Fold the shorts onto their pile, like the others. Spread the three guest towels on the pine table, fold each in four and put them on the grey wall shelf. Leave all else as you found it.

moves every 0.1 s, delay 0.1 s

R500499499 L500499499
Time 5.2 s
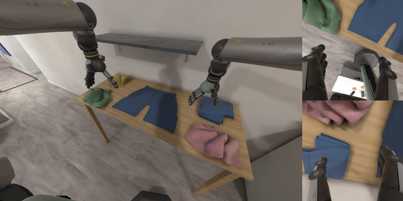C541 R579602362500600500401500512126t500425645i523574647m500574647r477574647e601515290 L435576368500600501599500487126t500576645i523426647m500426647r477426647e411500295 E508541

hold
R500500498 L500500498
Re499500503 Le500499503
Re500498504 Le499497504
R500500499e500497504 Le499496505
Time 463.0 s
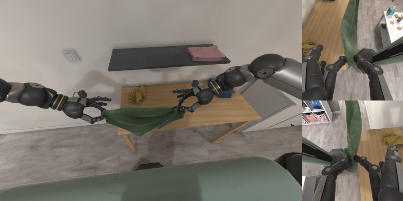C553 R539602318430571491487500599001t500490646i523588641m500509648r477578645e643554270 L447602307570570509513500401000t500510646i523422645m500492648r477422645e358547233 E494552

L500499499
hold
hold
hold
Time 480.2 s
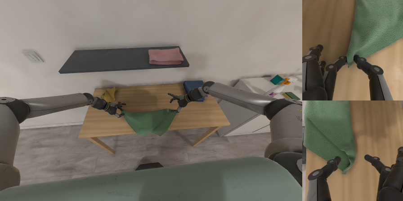C553 R544666362446583517488473595058t500461645i523602629m500538646r477601630e623578295 L443681355551584517517510402000t500510646i523422645m500492648r477422645e386570287 E494552

R512483483514493499500
R511488481514493500500
R510491481515493500500
R508495480515493499500
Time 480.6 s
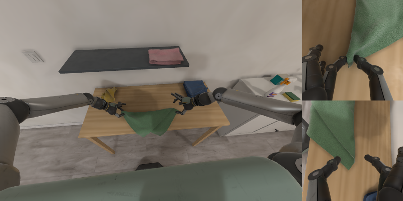C553 R549659355445578529478452585059t500461645i523602629m500538646r477602629e634572283 L443681356551584517517510402000t500510646i523422645m500492648r477422645e386570287 E494552

R508498480515493499500
R507500480515493499500
R507501479515493499500
R507502477515493500500
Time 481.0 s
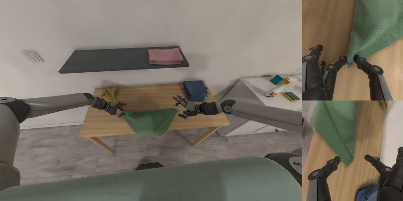C553 R553658347442571541469435569059t500461645i523602629m500538646r477602629e641568272 L443681356551584517517510402000t500510646i523422645m500492648r477422645e386570287 E494552

R507502477515493500500
R506502476514493499500
R506502476514493499500
R505503476515493499500
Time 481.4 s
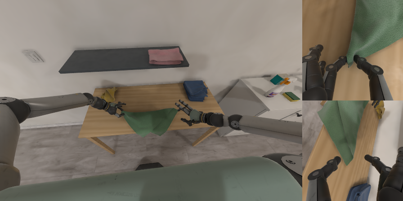C553 R556659338438561549461422549059t500461645i523602629m500538646r477602629e644566264 L443681356551584517517510402000t500510646i523422645m500492648r477422645e386570287 E494552

R504503477515493500500
R504503477515493500500
R504504478515493499500
R502505478515493499500
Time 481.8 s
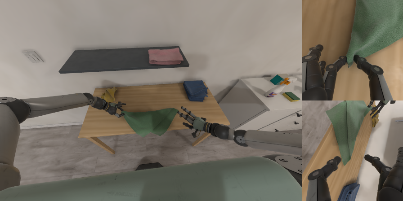C553 R558661328433550554457414526059t500461645i523602629m500538646r477602629e646565259 L443681356551584517517510402000t500510646i523422645m500492648r477422645e386570287 E494552

R500507477515493499500
R498510476515493499500
R497513475515493499500
R496516475515493499500
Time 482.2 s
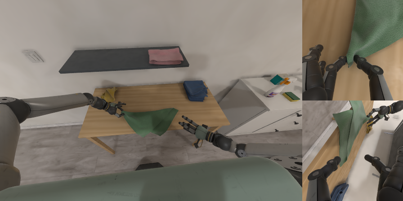C553 R558664320428540557454411504059t500461645i523602629m500538646r477602629e645569258 L443681356551584517517510402000t500510646i523422645m500492648r477422645e386570287 E494552

R495518477515493500500
R493519480515493500500
R492520482515493499500e486532507
R491521487515493499500
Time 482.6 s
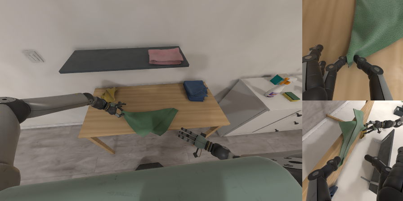C553 R556671310422527556455413478059t500461645i523602629m500538646r477602629e641581259 L443681356551584517517510402000t500510646i523422645m500492648r477422645e386570288 E494552

R489522492514493499500
R486524494513494499500
R484525496512495499500
R482525497510496499500
